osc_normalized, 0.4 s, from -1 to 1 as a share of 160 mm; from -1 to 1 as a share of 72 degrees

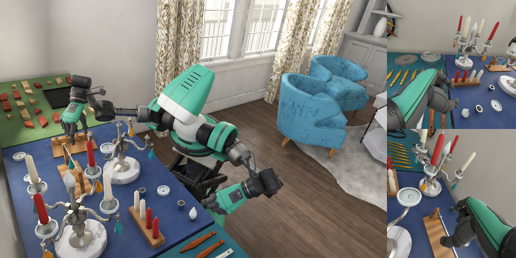R 638 -202 248, -2 9 -100, 94 35 1, 47, tips 15 4 124, 15 89 126, 7 43 74, -10 40 66, -22 39 59. L 551 370 202, -13 -68 -72, -98 19 0, 14, tips 15 -26 124, 16 -68 126, 6 -43 74, -10 -40 66, -21 -39 59. Base. Camera 1167 648 891, -73 -44 -52, -56 82 9

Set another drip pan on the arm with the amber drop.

[0.132, -0.587, -0.214, 0.058, 0.001, -0.222, 0.02, 0.000, 0.000, 0.000, 0.000, 0.000, 0.000, 0.000, 0.000, 0.000, 0.000, 0.000, 0.000, 0.000, 0.000, 0.000, 0.000, 0.000, 0.000, 0.000, 0.000, 0.000, 0.69, 0.000, 0.000, 0.000, 0.000, 0.000, 0.000, 0.000, 0.000, 0.000, 0.000, 0.000, 0.000, 0.000, 0.000, 0.000, 0.000, 0.000, 0.000]
